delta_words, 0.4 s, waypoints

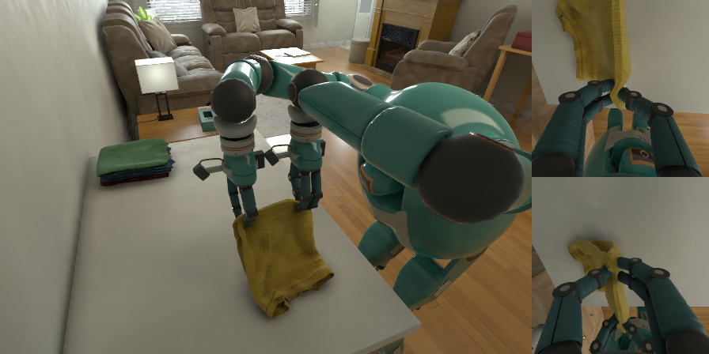R -43 416 481, 4 100 -4, -36 5 93, 3, tips 0 -19 144, 12 1 146, -12 0 146. L 73 415 526, -1 100 -6, -35 5 94, 2, tips 0 4 144, 12 -15 147, -12 -15 147. Base. Camera 555, 0 56 83, 100 0 0

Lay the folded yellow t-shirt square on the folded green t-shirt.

R left 10 up 110 near 2 tipnear 2 cw 2 tipright 1 close 3t500519492i500486492m500485492 L left 9 up 110 near 6 tipnear 2 cw 2 tipright 1 close 2t500480488i500519492m500518493 B500500500
